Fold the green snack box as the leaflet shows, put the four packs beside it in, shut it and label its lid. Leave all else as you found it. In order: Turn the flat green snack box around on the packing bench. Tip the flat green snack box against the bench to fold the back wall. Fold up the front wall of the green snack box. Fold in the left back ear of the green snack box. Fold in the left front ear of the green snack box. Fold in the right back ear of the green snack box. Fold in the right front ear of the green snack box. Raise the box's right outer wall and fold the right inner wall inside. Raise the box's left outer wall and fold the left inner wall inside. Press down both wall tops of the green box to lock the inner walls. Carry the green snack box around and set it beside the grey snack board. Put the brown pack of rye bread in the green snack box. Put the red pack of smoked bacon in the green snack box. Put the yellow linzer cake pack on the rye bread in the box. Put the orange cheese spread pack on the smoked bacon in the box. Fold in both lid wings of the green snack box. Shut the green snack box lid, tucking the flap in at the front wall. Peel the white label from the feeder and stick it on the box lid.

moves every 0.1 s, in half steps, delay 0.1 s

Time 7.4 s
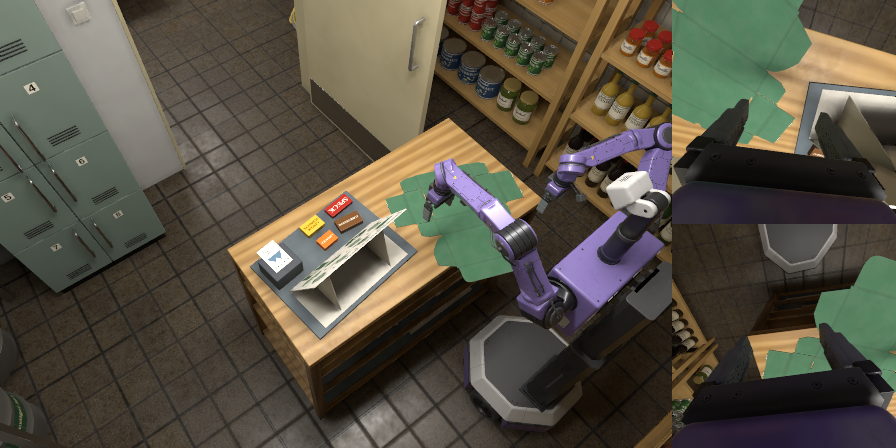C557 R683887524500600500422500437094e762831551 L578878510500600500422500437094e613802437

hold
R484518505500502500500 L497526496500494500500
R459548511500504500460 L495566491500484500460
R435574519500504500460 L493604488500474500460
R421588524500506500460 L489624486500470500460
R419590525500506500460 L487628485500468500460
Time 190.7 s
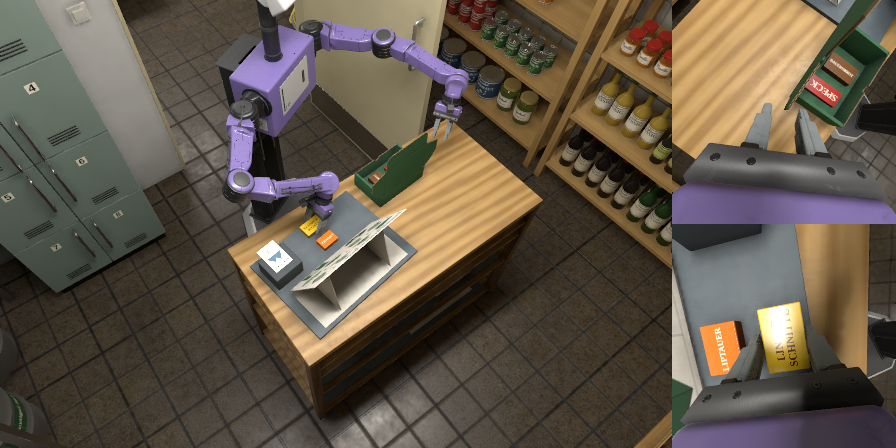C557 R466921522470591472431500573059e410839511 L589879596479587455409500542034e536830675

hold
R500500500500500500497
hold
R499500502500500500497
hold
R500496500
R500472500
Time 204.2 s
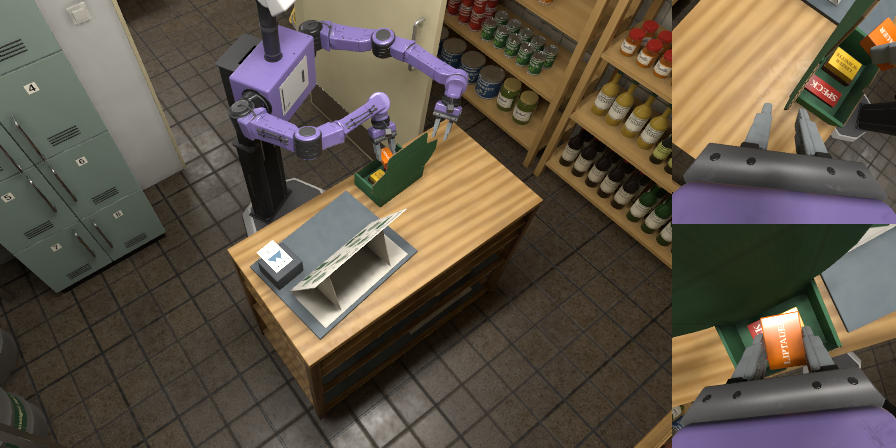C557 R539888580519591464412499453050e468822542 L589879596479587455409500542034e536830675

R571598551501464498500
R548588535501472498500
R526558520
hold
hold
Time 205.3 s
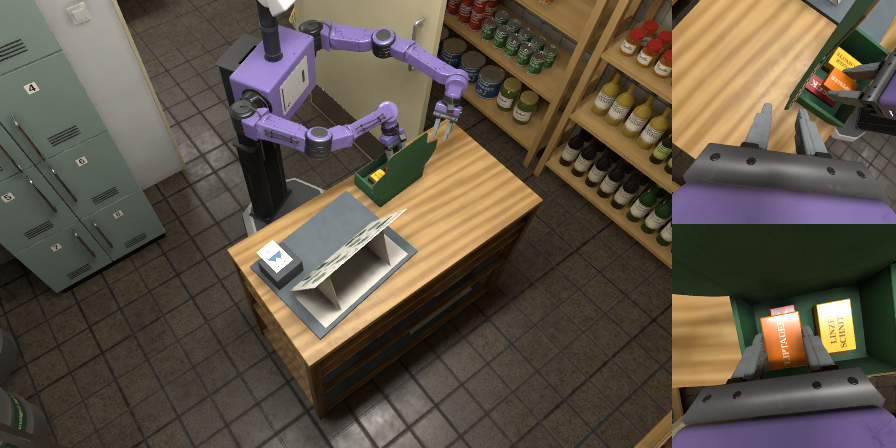C557 R552905589527591469424500435050e475835553 L589879596479587455409500542034e536830675

R503590499
R503574499
R500544500
hold
hold
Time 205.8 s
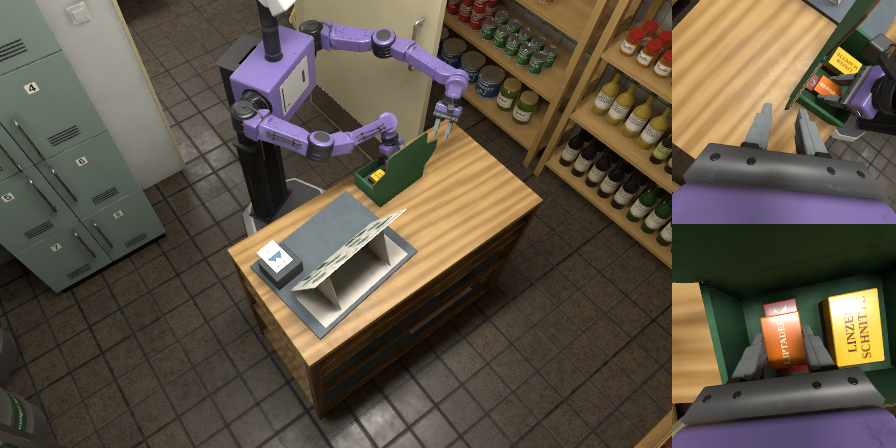C557 R552919589526591469424500435050e476843555 L590879596479587455409500542034e536830675

R500500500500500500517
hold
hold
hold
R500494500
R498468499
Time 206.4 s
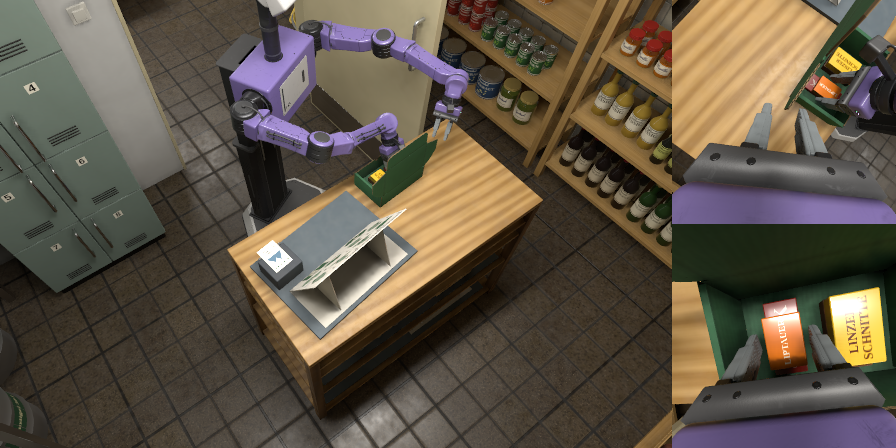C557 R552919589526591469424500435067e476843555 L589879596479587455409500542034e536830675

R497436501
R488410501e494454477
R477398502500500500497
R456396494500498500500
R436402484500492500497
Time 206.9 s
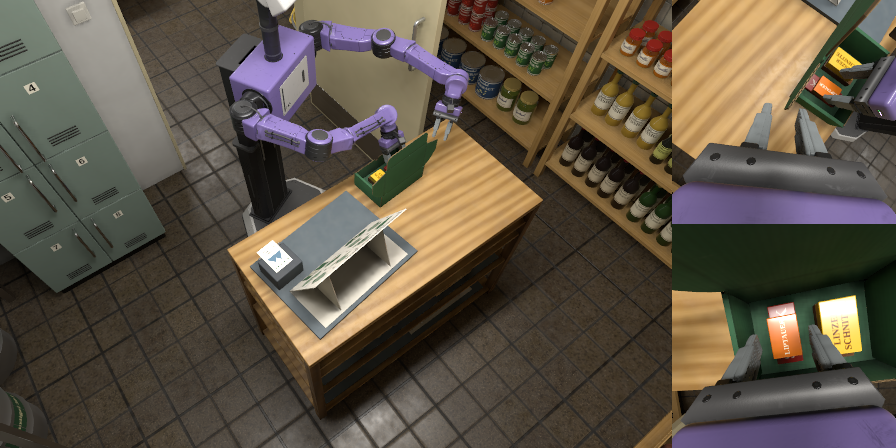C557 R550904589527591469424500435064e474834550 L589879596479587455409500542034e536830675

R417420466498482499500
R406440447498472499497
R399456434499466497500
R398462427499464497497
R396466426499464497500
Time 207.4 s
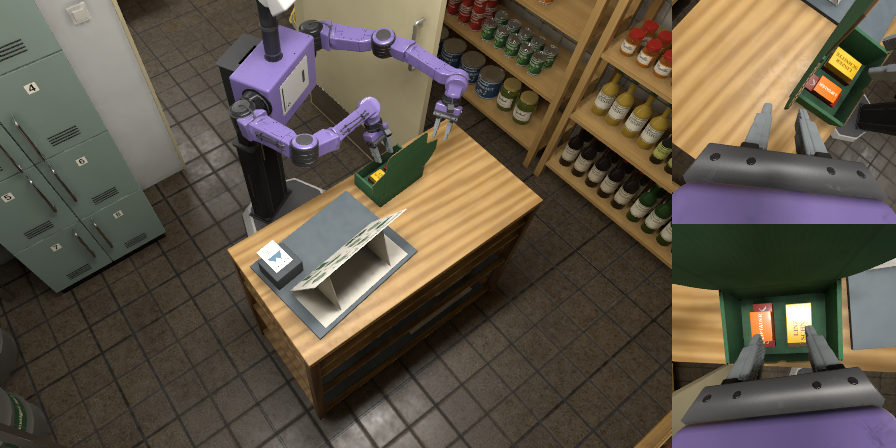C557 R534890582532591473434501425058e462825534 L589879596479587455409500542034e536830675

R398466427498462499497
R397466429498462499500
R401466429498462499497
R417472428499460497500
R440476428499458497497
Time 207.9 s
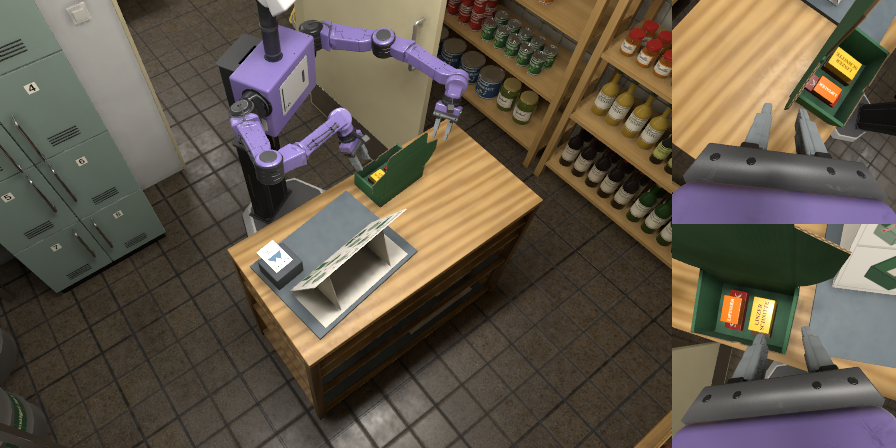C557 R511882566541589483459502409049e427823514 L589879596479587455409500542034e536830675

R474484431497456496500
R502488436497454496497
R529494441497454496500
R543498443499456497497
R552500443500456496500
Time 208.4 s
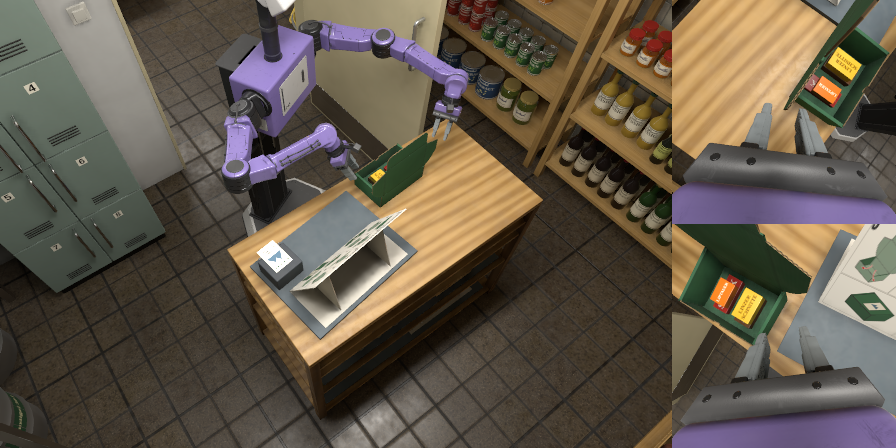C557 R508879552547588496491501400040e410826511 L589879596479587455409500542034e536830675

R554500444500456496497
R556498445498456495500
R552498450498458495500
R537498465498470495500
R519500480499484497500
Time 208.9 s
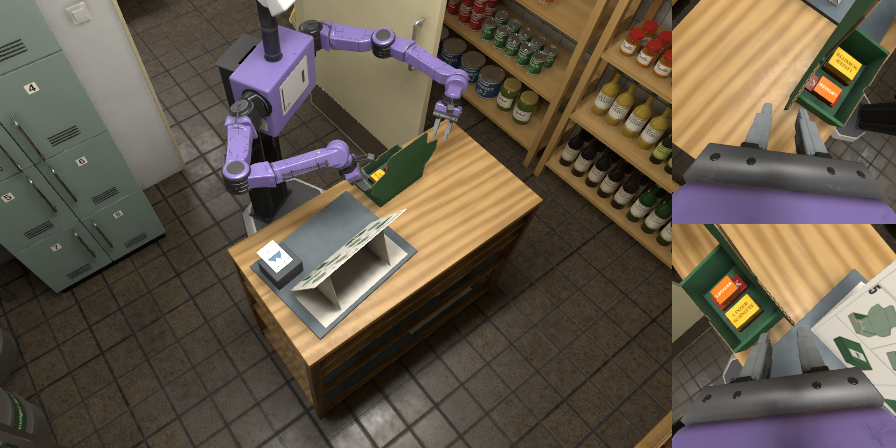C557 R518879541548587510519501402037e412827511 L589879596479587455409500542034e536830675

hold
hold
hold
hold
R514510507497498496500 L492510494497500496500
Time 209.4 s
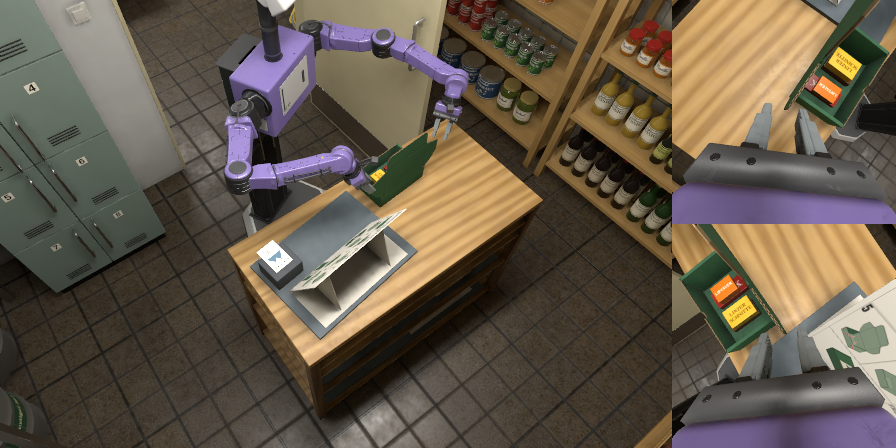C557 R521879539548587513526500403037e413827511 L589879596479587455409500542034e536830675

R528520511494496495500 L482522487494498495500
R539530519 L474530476494498495500
R546534525 L469534467
R547538527498500499500e556516508 L468536460
R542538527498502499500e549514509 L468536460498498499500
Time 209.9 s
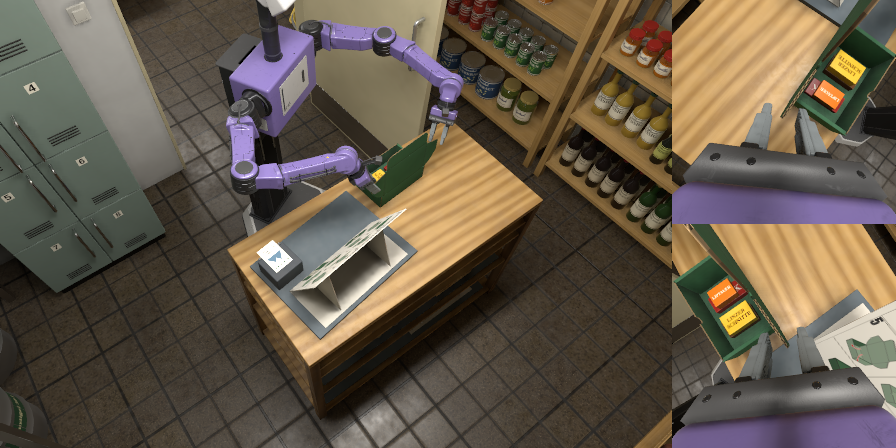C557 R526883542550586512528497404037e419828512 L586883593482586452409503541034e537832679

R522528524497516496500e529508505 L470528479498486499500
R499516524496530494491e508500502 L473516505495472497494
R483502525495540491500e502500501 L479502521493460496500
R479500525495544491496e502496501 L479500525490456497496
R485500522497546492500e513496504 L481500520492454498500
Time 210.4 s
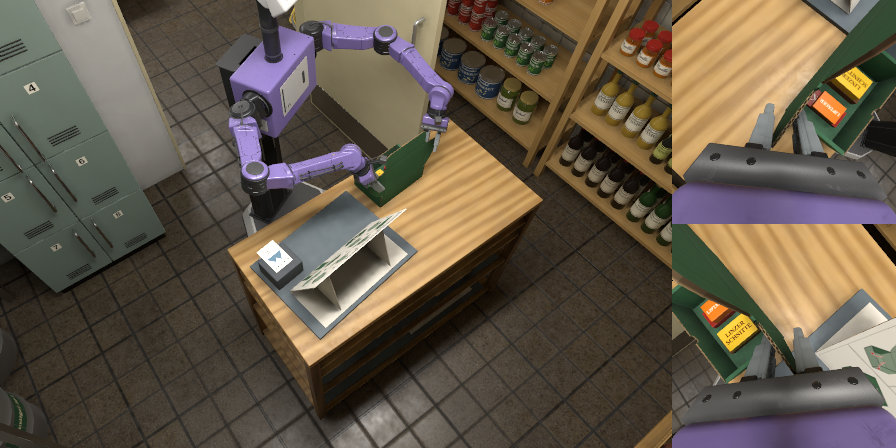C557 R530889547553585501512494401024e425829512 L580889590491585448404506526025e539834691

R489502517499546493500e523494507 L485502513491454500500
R492504516500546491500e526498506 L485502508491454500500
R494502517498546490497 L483502507488454501496
R495502520497544487500 L483500507487456500500
R496502518498544486500 L483500507484456501500e495504538
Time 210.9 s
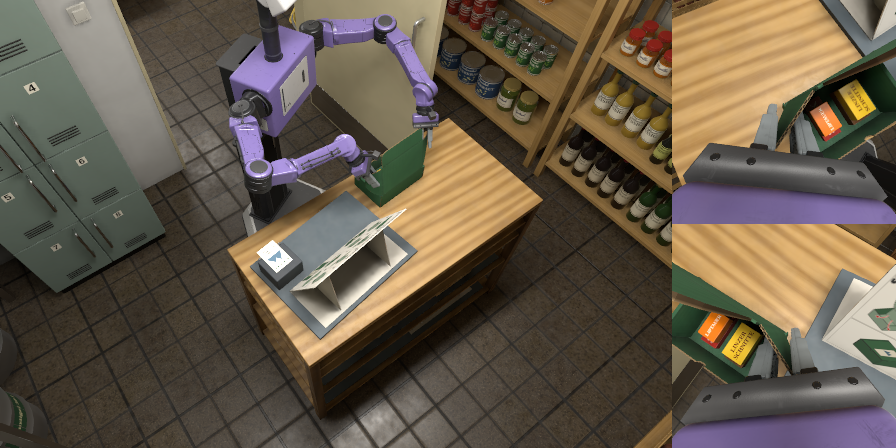C557 R528889551556581482478493403022e430828514 L577889593510581442401507492021e538832702

R497504519497544483500 L482500505484456501500
R499504520495542482496 L481502502482458500497
R501504521493542479500 L478504500479460497500
R502506523491540478500 L476506499477460493497
R503508526489538477500 L473510500475462492500
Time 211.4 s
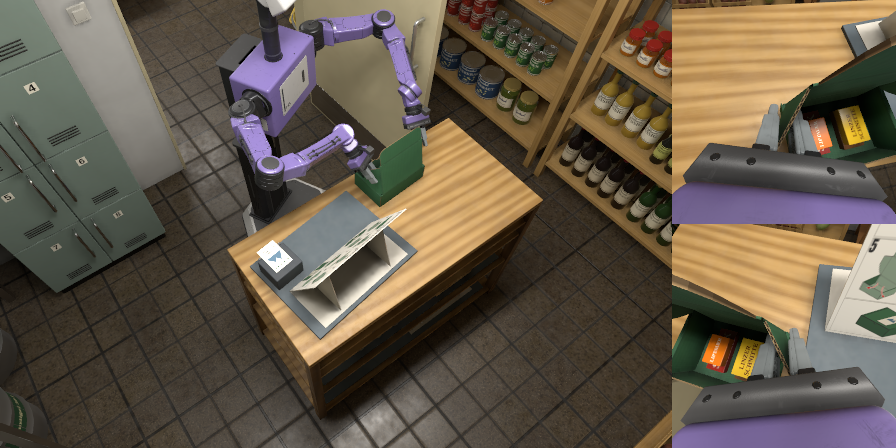C557 R527890555557573462449495414018e440828518 L573890594529573438407505462016e537833708

R503510526487538476500 L474512498473462491500
R503518526484536474500 L475518501472464489500
R501524525482534473497 L475524501470466488500
R501530525480532472497 L477530502469468485500
R501530525481530475500 L479530503469470485500
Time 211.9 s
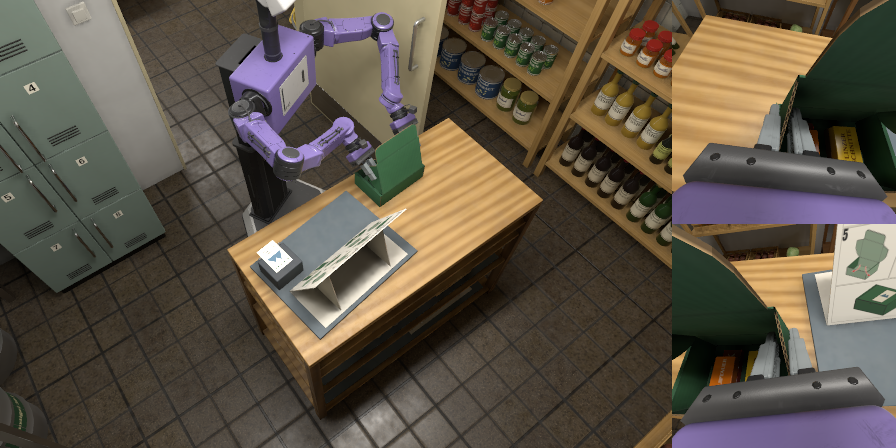C557 R528893560557557441428499430015e457828529 L567893594550558436420502439016e536843711

R502522519485522481500 L484522501478478489500
hold
hold
R500502500500500500500
hold
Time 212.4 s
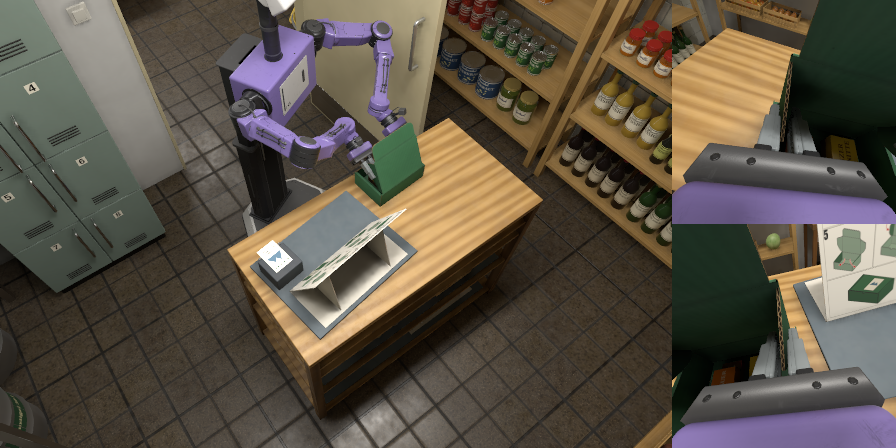C557 R528896563555546430420502439015e465828537 L565896594561547436428498431016e535849711

hold
hold
hold
hold
hold
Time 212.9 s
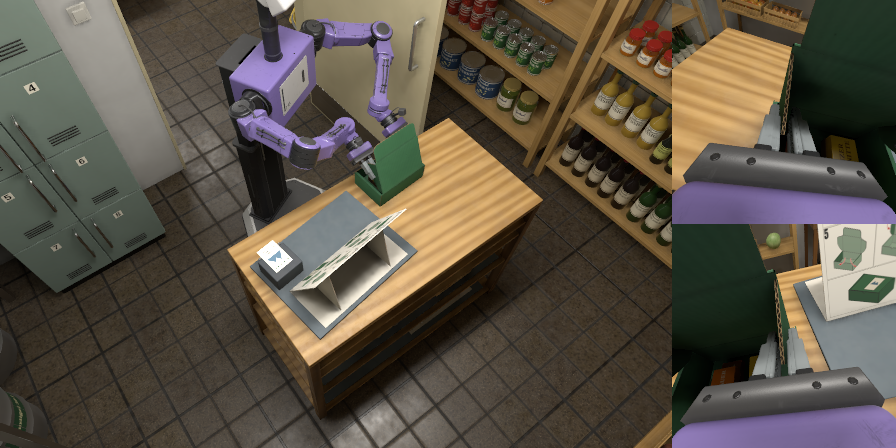C557 R528896562555546430421502439015e464828536 L565896594561547436428498431016e535849711

R490508506488502492500 L496508507489500490500
R482514509481502484500 L494514513480502481500
R482514509481502484500 L492516512481502484500
L496508509
hold
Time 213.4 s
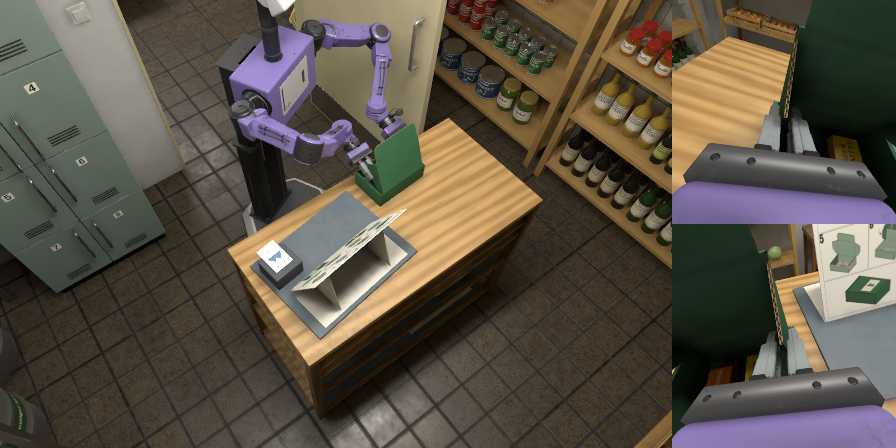C557 R526898564557536426420502440015e469828542 L564898596563537432427498431016e533854714

L498500499499500497500
hold
R500500500500500500485
hold
hold
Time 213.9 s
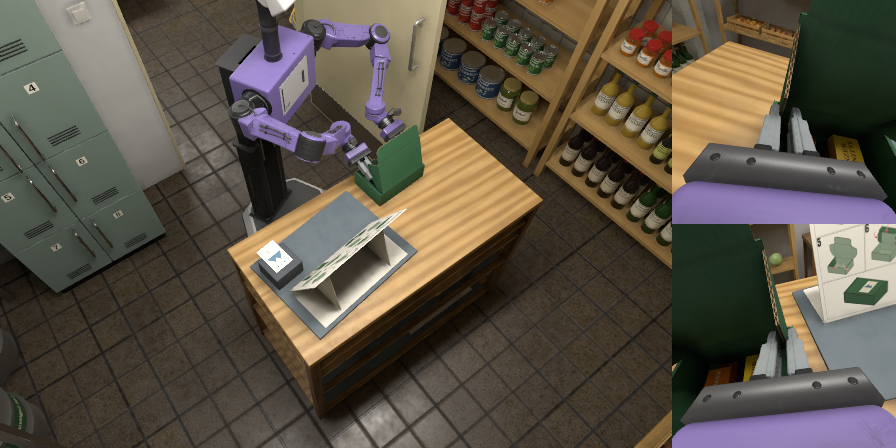C557 R525898564557535426420502440006e469828543 L564898596564535432427498431016e532854714

hold
hold
hold
R497500501498500499500
R496506503492500494500 L499504502494502495500
R496510504486498488500 L497510505486502488500
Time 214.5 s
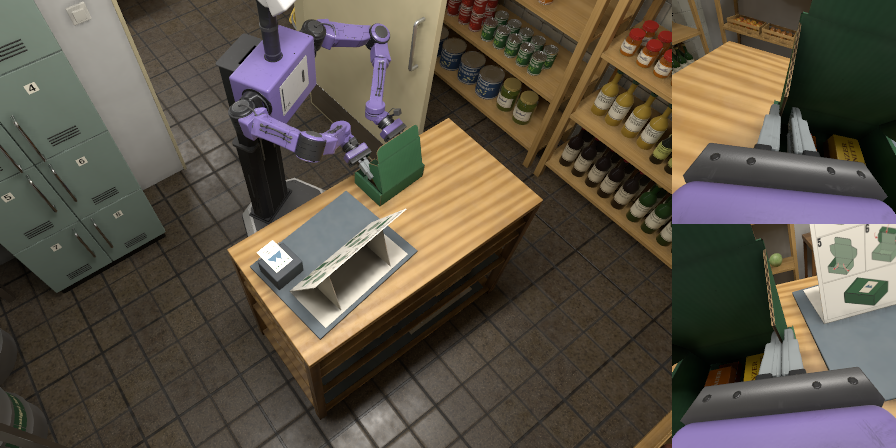C557 R525898564557534425420502440005e469828543 L564898596564534431427498431016e532855714

R495514506480496486500 L496514507482504482500
R493516505478494485500 L498516508481506480500
R494518504478494487500 L496518507483508480500
R494518504479492488500 L496518507485508481500
R495514502486494493500 L497512505489506486500
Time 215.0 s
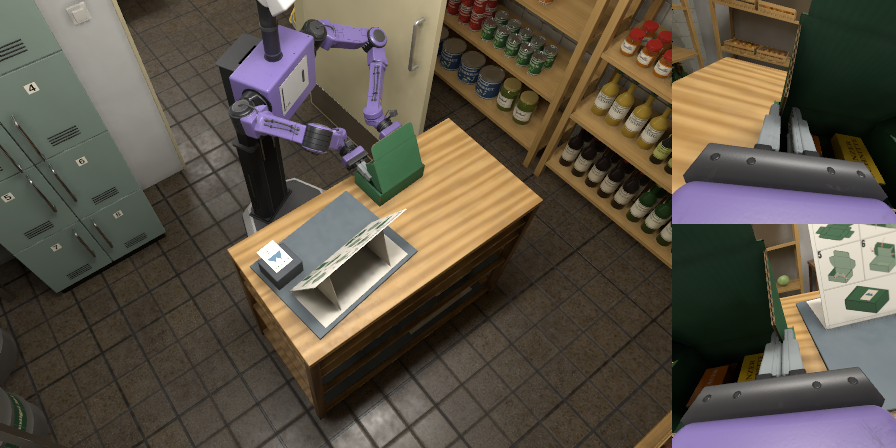C557 R524901565562517424422501437005e474828552 L563901598565518426425499434016e530860716

hold
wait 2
R501502498
hold
R500504500498500499500 L500502500498500499500
R497508501496502496500 L498506499496500496500
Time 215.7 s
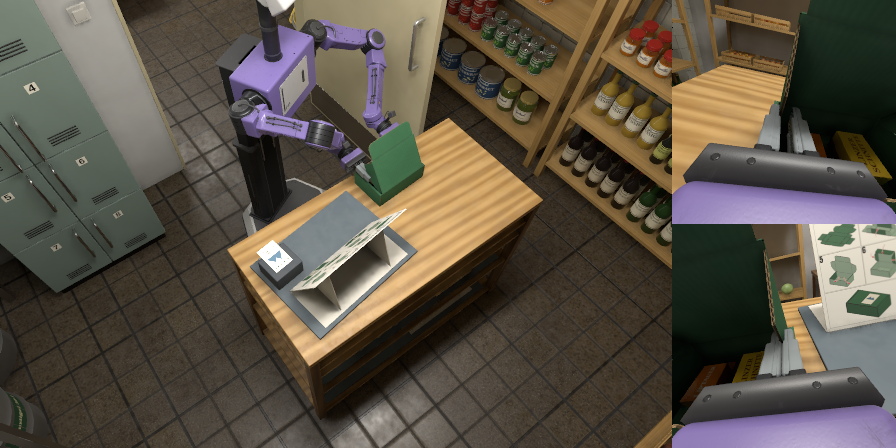C557 R523902565564512424424500435005e477829557 L563902598564512424423500436016e528863717

R496508500494502495500 L496506498494500495500
hold
R498504499498500499500 L488500512496500498503
L471494532
L453488555
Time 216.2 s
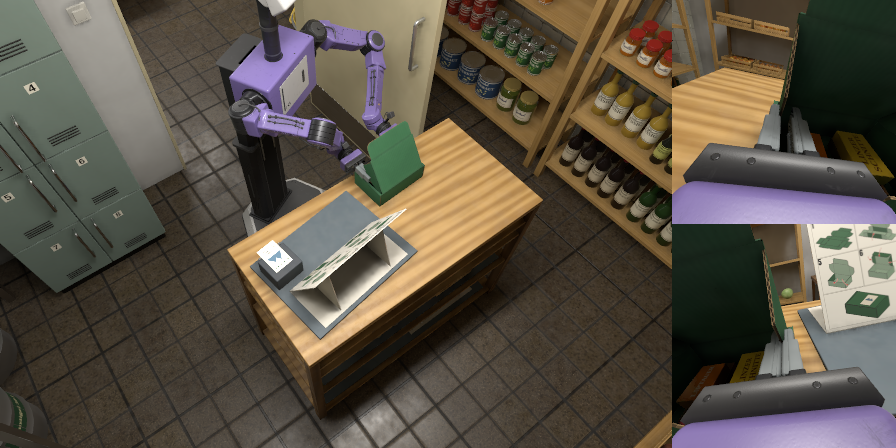C557 R523903565564508424424500436005e478830560 L562903599564508424423500436019e527864719

L443480566
L458472571500498500500
L487466576500496504500
L528462579499492511500
L561458579500488518500e471444568
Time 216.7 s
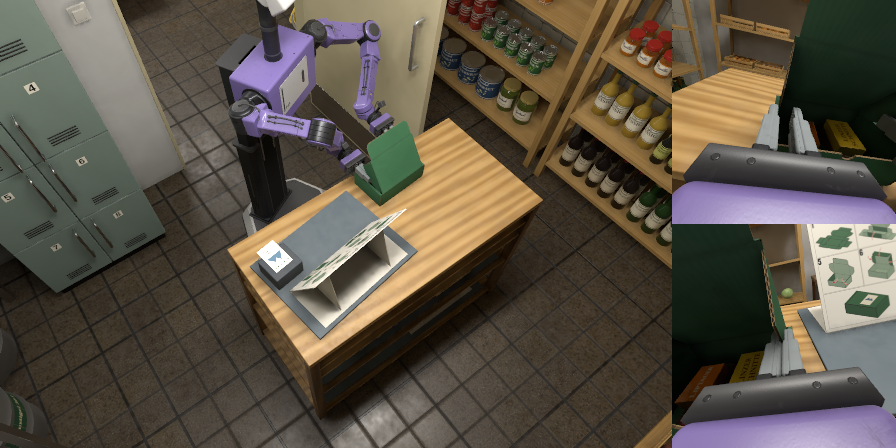C557 R523903565564508424424500435005e478830560 L554898613565509424424499435019e522857733

L570450566499482524500
L556444541498478532500
L532436516496476536540
L516434499497474538540
L508434493499474538532
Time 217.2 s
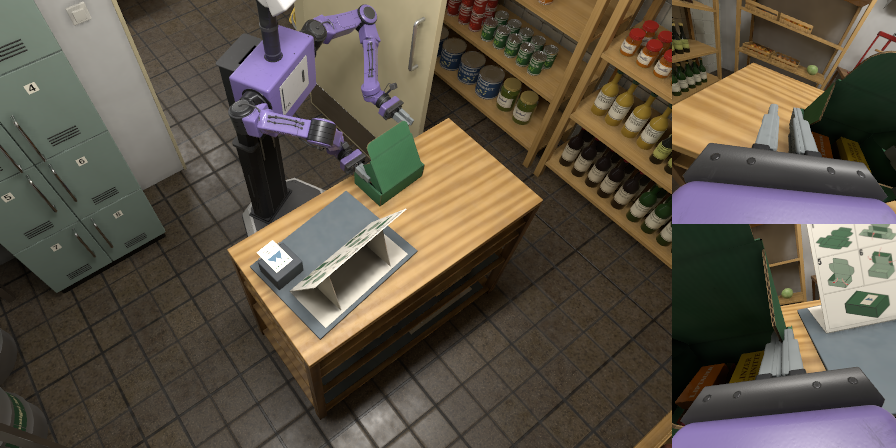C557 R523903565564508424424500436005e478830560 L565887624572522434436483425046e520848739

L503434490498474539500
L503434490498474539500
L503436490498474539500
L503436490498474539500
L504436491498474539500
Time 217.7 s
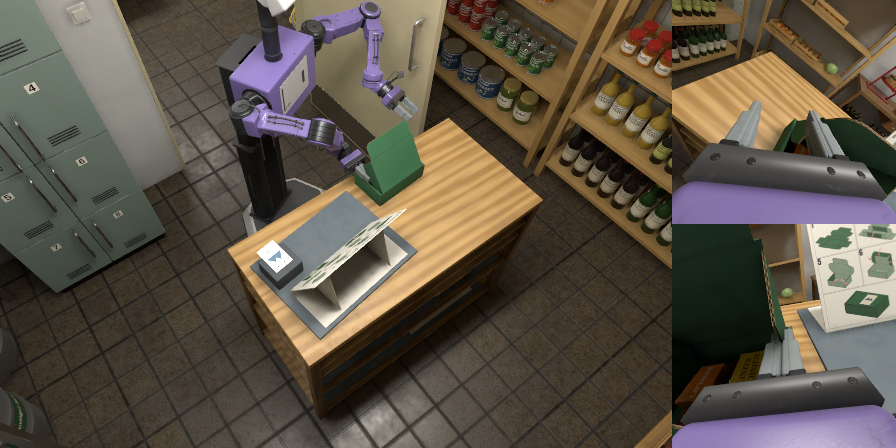C557 R523903565564508424424500436005e478830560 L566873622574542447458467415062e526841733

L504436491498474539500
L503436490498474539500e530470448
L501440485498474539500
L495448478498474539500
L491460469498474539500
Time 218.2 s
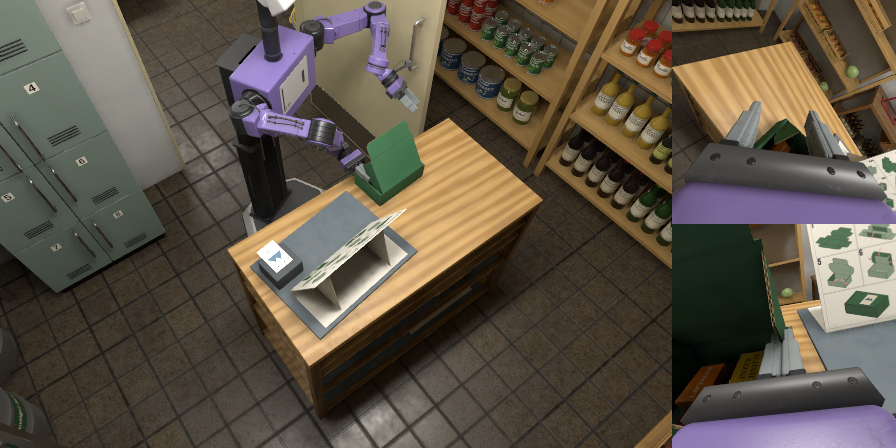C557 R523903565564508424424500436005e478830560 L567861620569560459483459411062e531836726

L487472458498474539500
L483482449498474539500
L479488443498474539500
L477494438497474538500
L477498438497474538500
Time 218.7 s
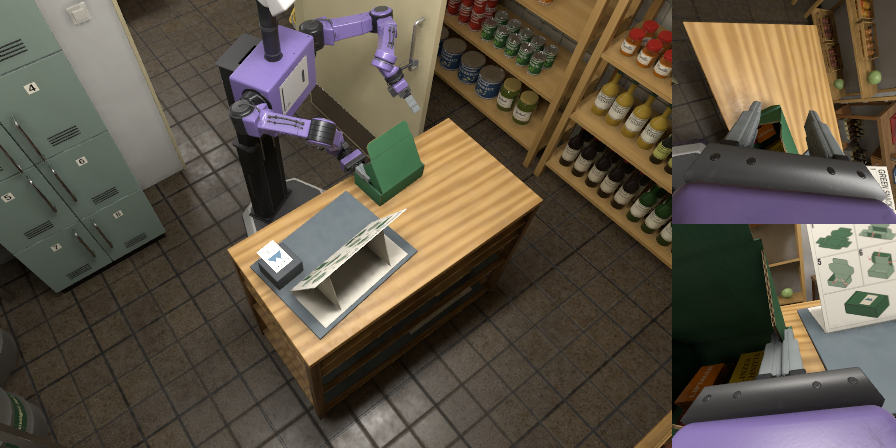C557 R523903565564508424424500436005e478830560 L564854611555578470512457410062e537830709

L477498438498474537500
L477498438499474538500
L475498437498474539500
L476496435497474538500
L476496435497474538500
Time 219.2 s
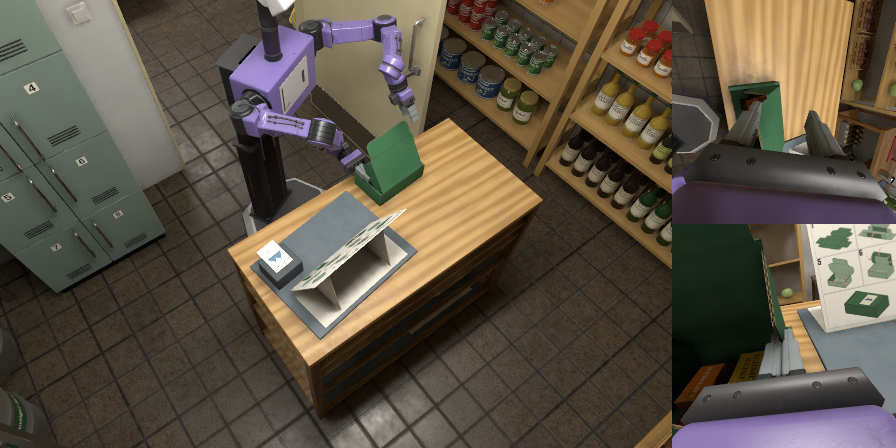C557 R523903565564508424424500436005e478830560 L559854597534592479543465417062e538827687

L477498438498474537500
L481498448498478530500
L487500467499486520500
hold
L499500497
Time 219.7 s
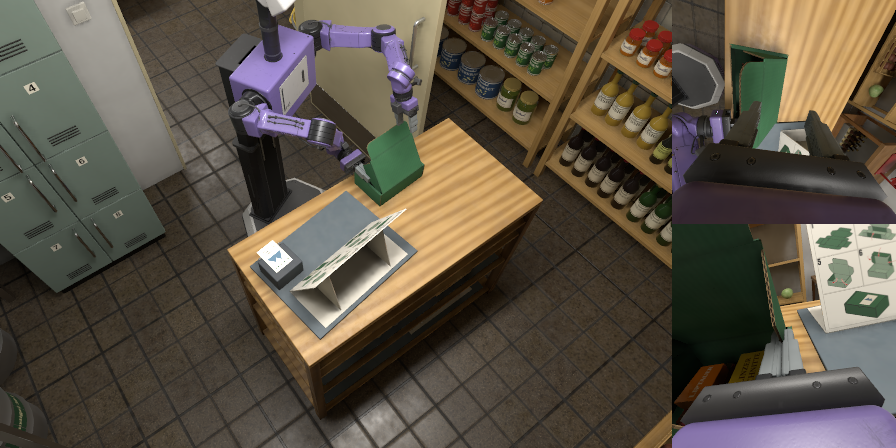C557 R523903565564508424424500436005e478830560 L554854586516597483562476425062e536826675

hold
hold
L498504499
L487522491
L473544482
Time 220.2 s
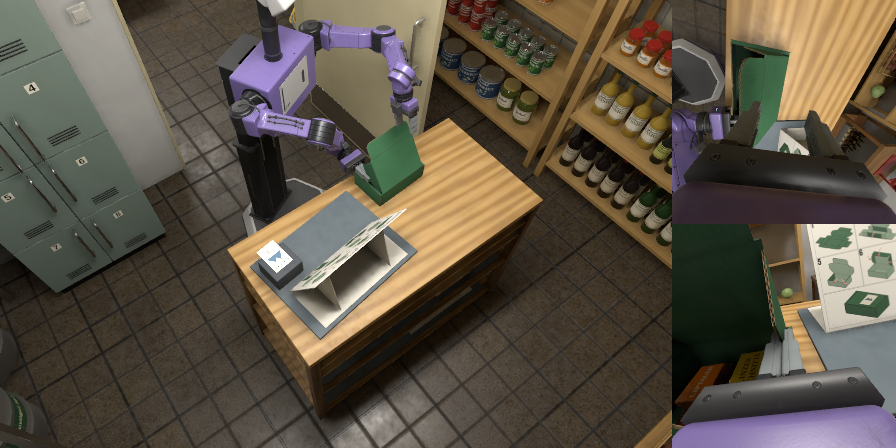C557 R523903565564508424424500436005e478830560 L554854586515597482563476426062e536826675

L463558480
L459560484
L463552502
L467546517
L473544527
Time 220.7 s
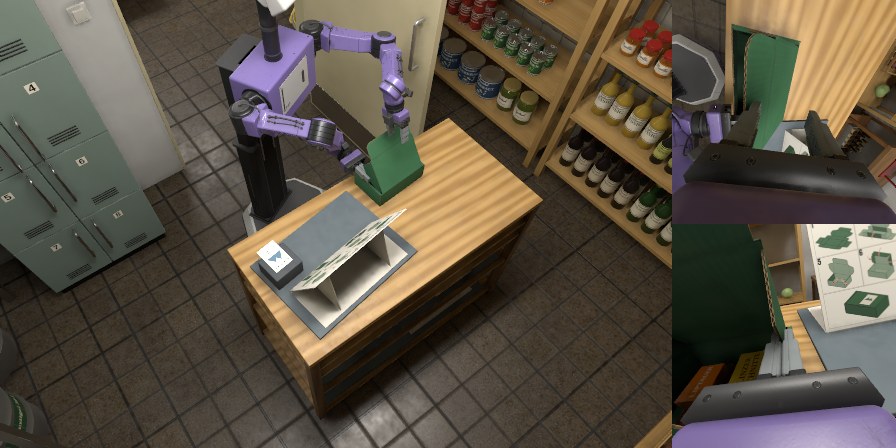C557 R523903565564508424424500436005e478830560 L546865584516597482562476426062e536833675

L478550527
L482556518
L488560512e501544521
L493554505
L496544503500500500497
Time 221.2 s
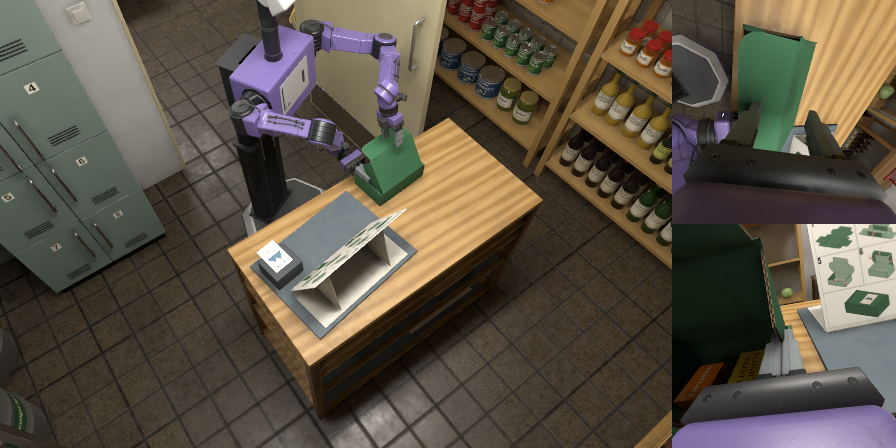C557 R523903565564508424424500436005e478830560 L543874588516597482562476426062e537838679

L499534502
L499532502500500500487
L499532502
L503532499500500500497
L507530495
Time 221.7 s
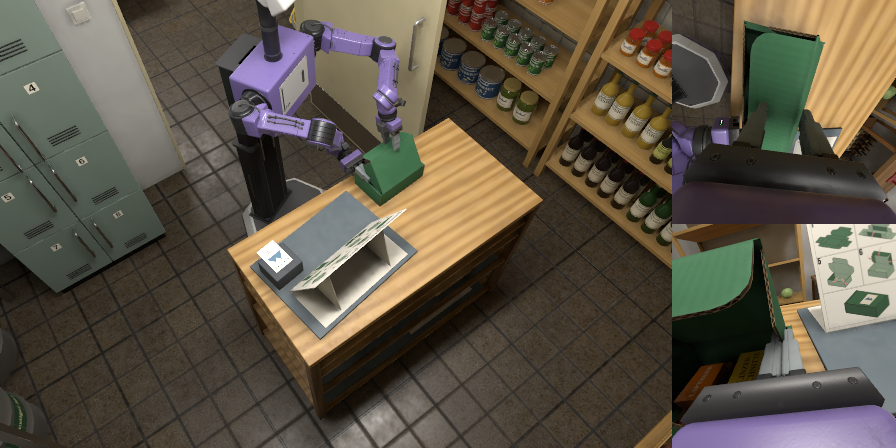C557 R523903565564508424424500436005e478830560 L543881588516597482562476426043e537843680

L510530489500500500496
L514530485
L517534484500500500490
L513526487
hold
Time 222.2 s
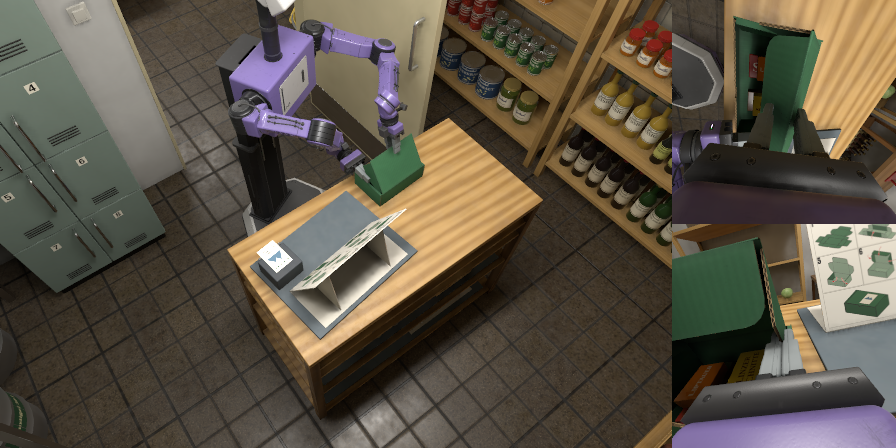C557 R523904565564508424423500436002e478830560 L545884585517597481562474426031e536845678

hold
L502516501
hold
hold
hold
R498496504498500499517
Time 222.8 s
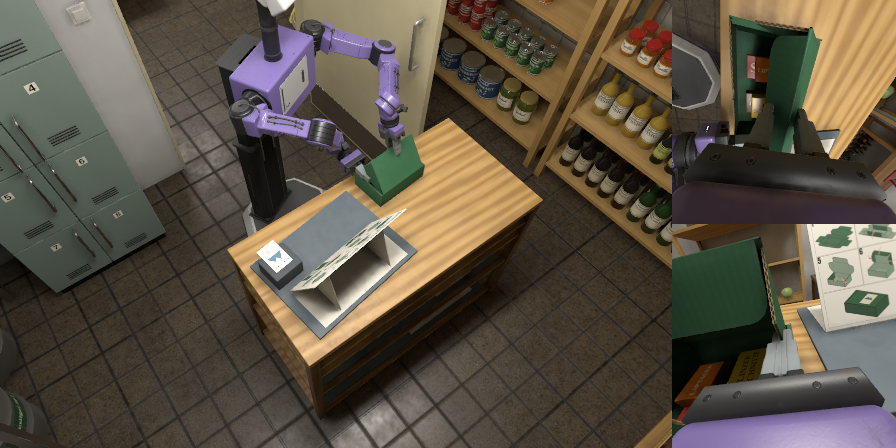C557 R523903565564508424424500436002e478830560 L546885585517597481562474426031e536845678

R482494522
R464490542500500500500
R450486560
R443482561
R435480537
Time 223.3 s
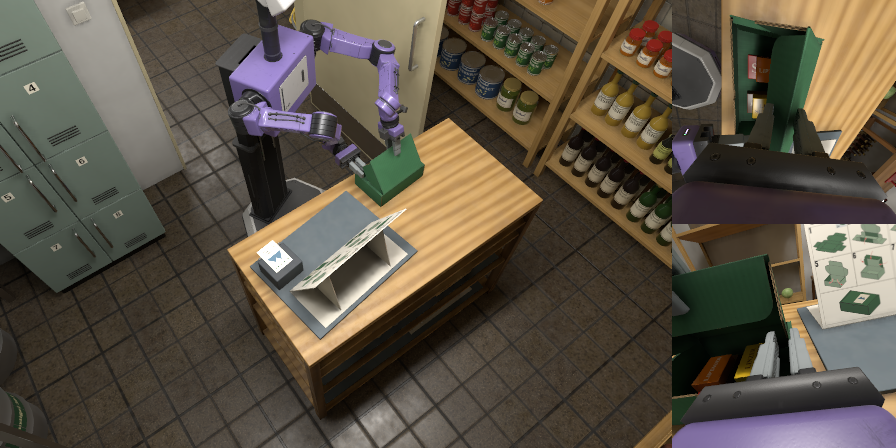C557 R517901572564508424424500435019e479828565 L545886585516597481562475426030e536846678

R426480506 L502508501500500500500
R417486464 L497514505491498491500
R417494437e495474497 L491524513481498484500
R439498443 L487532518474498476500
L485536522472498475500
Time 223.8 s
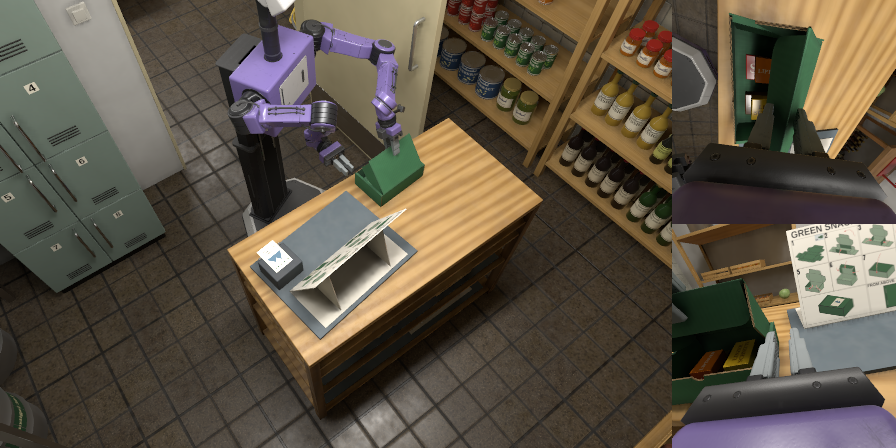C557 R500898568565508424424500435019e479821571 L544888587524593473561464429030e536850684

L486536520470500474500
L488538519470500474500
L490538515470500474500
L490540515470500474500
L491540513470500474500
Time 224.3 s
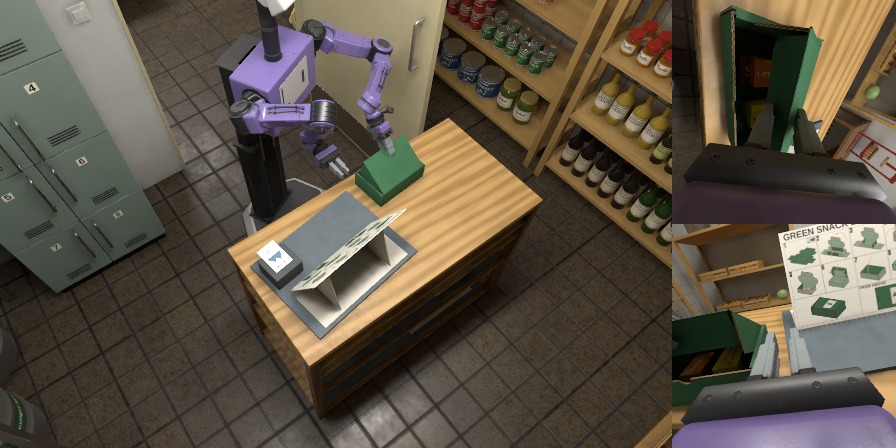C557 R498898567564508424424500436019e479820571 L541894590539581455553441439030e535858695

L492540512472500475500
L494530508482500482500
hold
hold
L502504501500500500500
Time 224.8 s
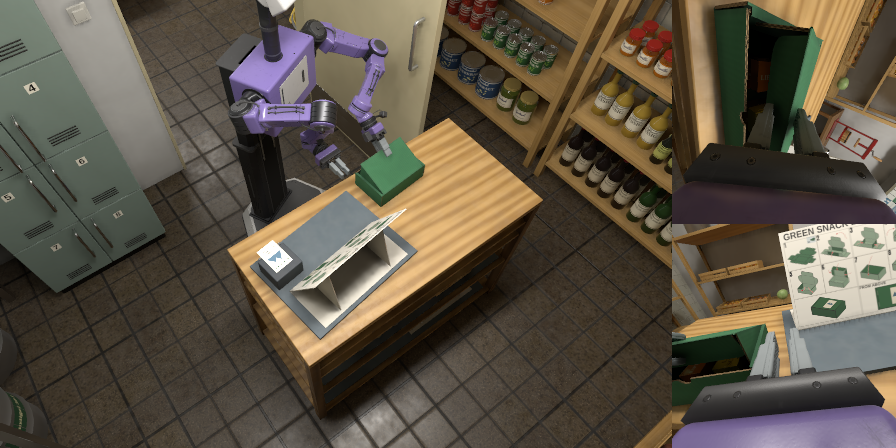C557 R499898567564508424423500436019e479820571 L540900592549567444544426449030e531865704

hold
hold
hold
L500500509511500510500
L497498516522502520500
L495498520531502527500
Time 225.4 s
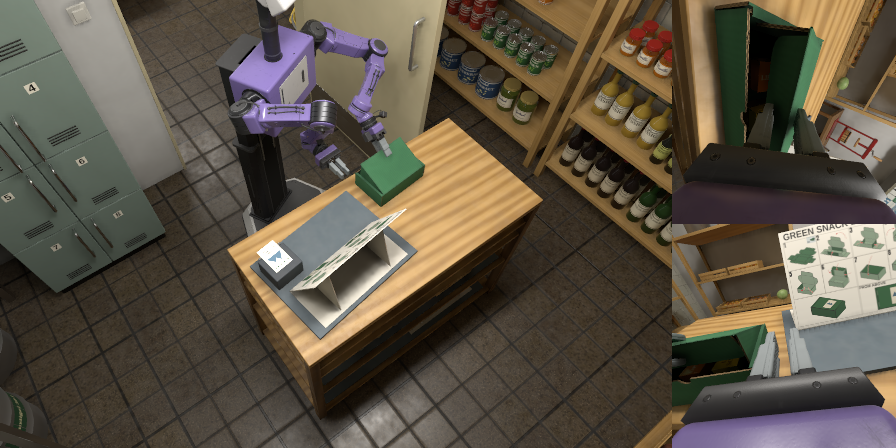C557 R498898567564508424423500436019e479820571 L540900592548568445544427448031e531865705

R500500500 L491500518532500529508
L488502516534500530500
L485504517533500528521
L482510518530500526500
L480518522523500520516
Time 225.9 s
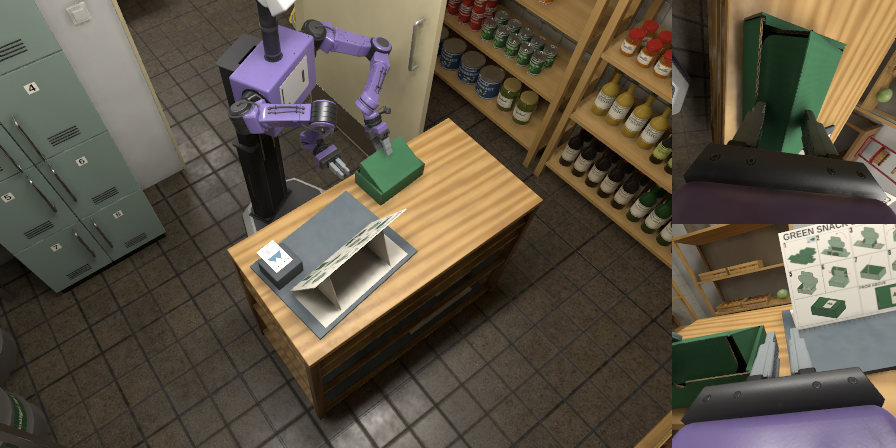C557 R498898567564508424423500436019e479820571 L538900596532587462556450434052e534859699

L481528520
L488534516e493518505
L489542513502500501500
L494544508498500499500
L497544505497500496500
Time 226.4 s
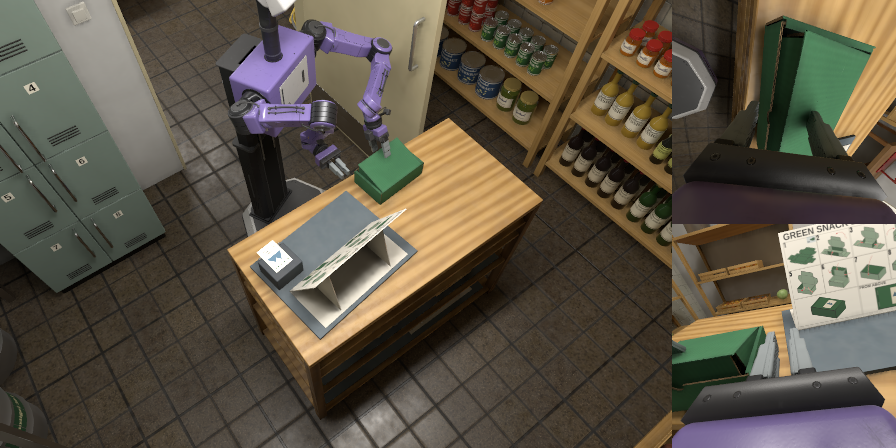C557 R498898567564508424424500436019e479820571 L535906599525593471560462430068e534860698

L498542504497500496500
L499530502497500496500
L499514502
L500492500
L500474500
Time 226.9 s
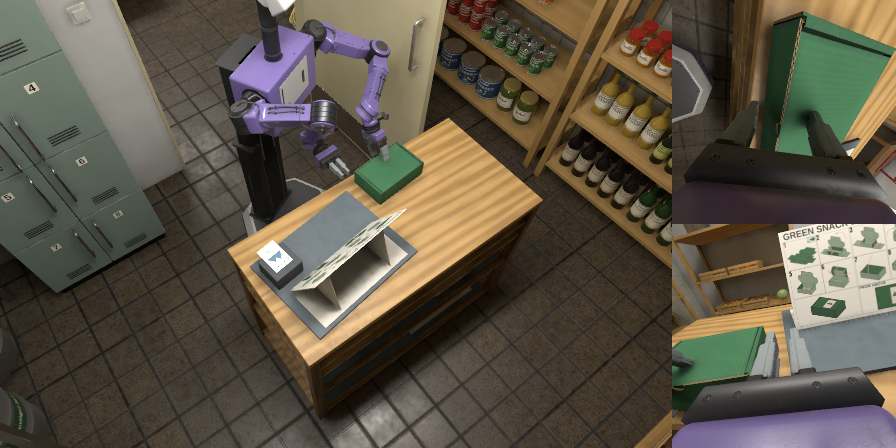C557 R498898567564508424423500436019e479820571 L534912600527591469559459430068e532863700

L501460498
L500458500
L500470500
L500484500
L500494500
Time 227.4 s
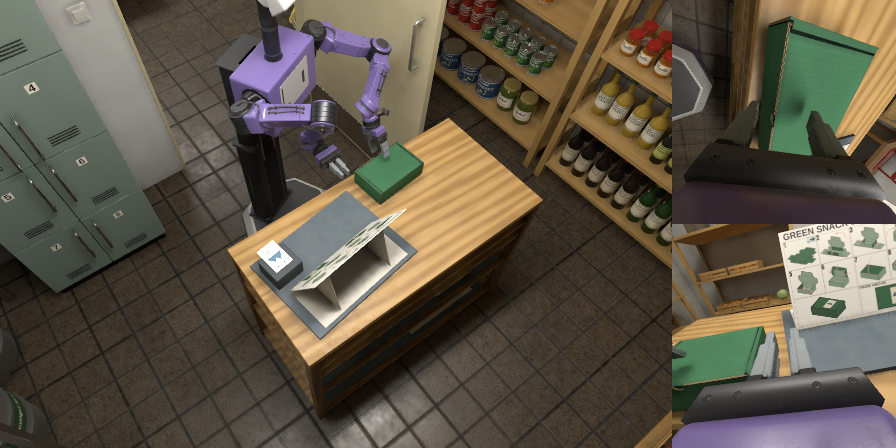C557 R498898567564508424423500436019e479820571 L534906600527591469559459430068e534860699

hold
hold
B499500499
B493500491
B482500475
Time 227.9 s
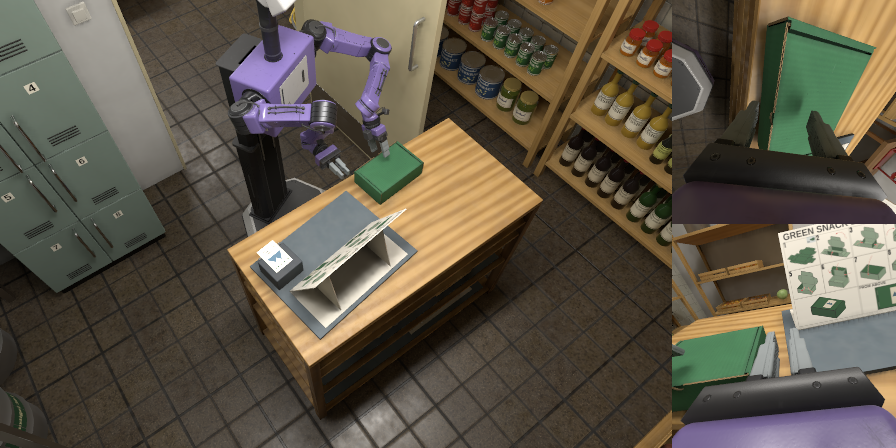C557 R498898566564508423423500436019e478820571 L534906599526591469559460430068e533860699

L496498500 B469501457
R489496499 B459502443
L489494499 B452503434
R493498501 B449503431
R499500502 L500500500 B450503433
